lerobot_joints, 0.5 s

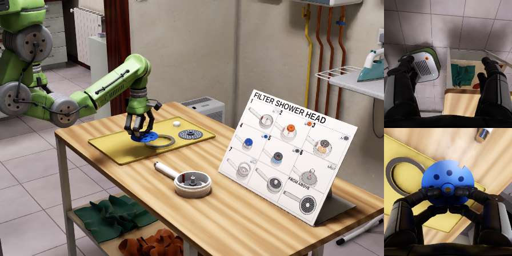R joints 14 -27 77 63 120 148 -85, 443 -289 76, 0 1 -100, -98 -18 0, 20, tips 18 -17 131, 18 18 131, -18 8 127, -18 -9 127. L joints 14 -18 62 70 116 153 -94, 454 293 61, 0 0 -100, 97 -26 0, 126, tips 18 74 147, 18 -74 147, -18 -74 147, -18 74 147. Torso joints 707. Base. Camera -836 -1456 806, 75 55 -38, 59 -81 0
{"right_j1.pos": 14.4, "right_j2.pos": -26.6, "right_j3.pos": 76.9, "right_j4.pos": 62.6, "right_j5.pos": 120.2, "right_j6.pos": 148.1, "right_j7.pos": -84.8, "right_grip.pos": 16, "right_thumb_x.pos": 18.4, "right_thumb_y.pos": -17.4, "right_thumb_z.pos": 130.9, "right_index_x.pos": 18.4, "right_index_y.pos": 18.1, "right_index_z.pos": 130.9, "right_middle_x.pos": -18.4, "right_middle_y.pos": 8.3, "right_middle_z.pos": 126.7, "right_ring_x.pos": -18.4, "right_ring_y.pos": -8.6, "right_ring_z.pos": 126.6, "left_j1.pos": 14.5, "left_j2.pos": -17.8, "left_j3.pos": 62.5, "left_j4.pos": 70.0, "left_j5.pos": 115.9, "left_j6.pos": 152.9, "left_j7.pos": -93.9, "left_grip.pos": 100, "left_thumb_x.pos": 18.4, "left_thumb_y.pos": 74.0, "left_thumb_z.pos": 146.6, "left_index_x.pos": 18.4, "left_index_y.pos": -74.1, "left_index_z.pos": 146.5, "left_middle_x.pos": -18.4, "left_middle_y.pos": -74.1, "left_middle_z.pos": 146.5, "left_ring_x.pos": -18.4, "left_ring_y.pos": 74.1, "left_ring_z.pos": 146.5, "t1.pos": 706.6, "forward.pos": 0.0, "left.pos": 0.0, "turn_left.pos": 0.0}

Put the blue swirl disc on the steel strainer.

{"right_j1.pos": 28.2, "right_j2.pos": -23.1, "right_j3.pos": 71.4, "right_j4.pos": 66.8, "right_j5.pos": 114.5, "right_j6.pos": 154.0, "right_j7.pos": -58.8, "right_grip.pos": 4, "right_thumb_x.pos": 18.4, "right_thumb_y.pos": -11.7, "right_thumb_z.pos": 127.6, "right_index_x.pos": 18.4, "right_index_y.pos": 8.0, "right_index_z.pos": 126.3, "right_middle_x.pos": -18.4, "right_middle_y.pos": 8.7, "right_middle_z.pos": 126.9, "right_ring_x.pos": -18.4, "right_ring_y.pos": -9.0, "right_ring_z.pos": 126.8, "left_j1.pos": 14.5, "left_j2.pos": -17.7, "left_j3.pos": 62.5, "left_j4.pos": 69.9, "left_j5.pos": 115.8, "left_j6.pos": 152.9, "left_j7.pos": -93.8, "left_grip.pos": 100, "left_thumb_x.pos": 18.4, "left_thumb_y.pos": 74.0, "left_thumb_z.pos": 146.6, "left_index_x.pos": 18.4, "left_index_y.pos": -74.1, "left_index_z.pos": 146.5, "left_middle_x.pos": -18.4, "left_middle_y.pos": -74.1, "left_middle_z.pos": 146.5, "left_ring_x.pos": -18.4, "left_ring_y.pos": 74.1, "left_ring_z.pos": 146.5, "t1.pos": 706.6, "forward.pos": -0.1, "left.pos": 0.0, "turn_left.pos": 0.0}
